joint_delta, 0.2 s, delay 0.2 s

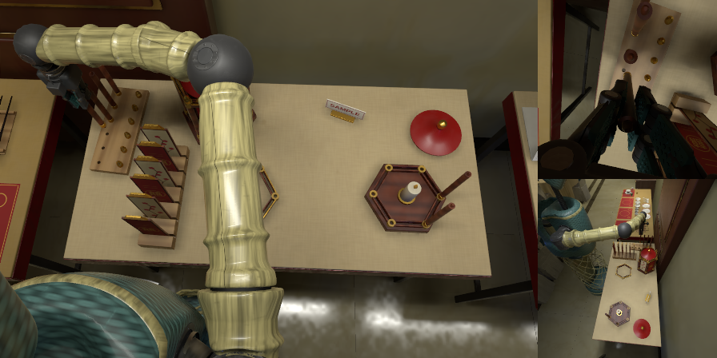R joints 99 -12 71 77 104 71 81, 649 375 247, 1 1 -100, 6 -100 -1, 13. Torso joints 780. Base. Camera 156 -255 1252, 33 8 -94, 19 -98 -1

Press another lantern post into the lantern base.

R551607515622514511506487 B500500500
